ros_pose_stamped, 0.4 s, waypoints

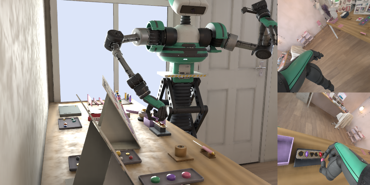R 461 -304 62, 0 0 -100, 42 91 0, 2, tips 17 34 106, 18 58 108, 6 44 67, -10 41 60, -21 40 54. L 434 275 439, 0 0 -100, -100 0 0, 96, tips 15 12 123, 21 -106 124, 4 -106 125, -13 -107 122, -28 -104 102. Base. Camera 1620 -643 391, -97 21 -15, 21 98 1
right_pose: {position: {x: 0.4610, y: -0.3040, z: 0.0617}, orientation: {x: -0.216, y: -0.976, z: 0.001, w: 0.002}}
right_gripper: {position: 0.0020}
right_thumb: {thumb_x: 0.0168, thumb_y: 0.0338, thumb_z: 0.1064}
right_index: {index_x: 0.0183, index_y: 0.0576, index_z: 0.1080}
right_middle: {middle_x: 0.0064, middle_y: 0.0440, middle_z: 0.0671}
right_ring: {ring_x: -0.0098, ring_y: 0.0414, ring_z: 0.0599}
right_little: {little_x: -0.0213, little_y: 0.0405, little_z: 0.0544}
left_pose: {position: {x: 0.4343, y: 0.2749, z: 0.4387}, orientation: {x: 0.707, y: -0.707, z: -0.001, w: 0.000}}
left_gripper: {position: 0.0960}
left_thumb: {thumb_x: 0.0150, thumb_y: 0.0120, thumb_z: 0.1231}
left_index: {index_x: 0.0211, index_y: -0.1057, index_z: 0.1242}
left_middle: {middle_x: 0.0040, middle_y: -0.1062, middle_z: 0.1253}
left_ring: {ring_x: -0.0126, ring_y: -0.1069, ring_z: 0.1215}
left_little: {little_x: -0.0282, little_y: -0.1044, little_z: 0.1022}
base: {forward: 0.0000, left: 0.0000, turn_left: 0.000}

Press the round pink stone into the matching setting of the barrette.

right_pose: {position: {x: 0.4551, y: -0.2951, z: 0.0590}, orientation: {x: -0.216, y: -0.976, z: 0.001, w: 0.002}}
right_gripper: {position: 0.0000}
right_thumb: {thumb_x: 0.0168, thumb_y: 0.0356, thumb_z: 0.1054}
right_index: {index_x: 0.0184, index_y: 0.0549, index_z: 0.1068}
right_middle: {middle_x: 0.0064, middle_y: 0.0441, middle_z: 0.0664}
right_ring: {ring_x: -0.0099, ring_y: 0.0415, ring_z: 0.0596}
right_little: {little_x: -0.0210, little_y: 0.0405, little_z: 0.0539}
left_pose: {position: {x: 0.4340, y: 0.2747, z: 0.4389}, orientation: {x: 0.707, y: -0.708, z: -0.001, w: 0.000}}
base: {forward: 0.0000, left: -0.0001, turn_left: 0.000}
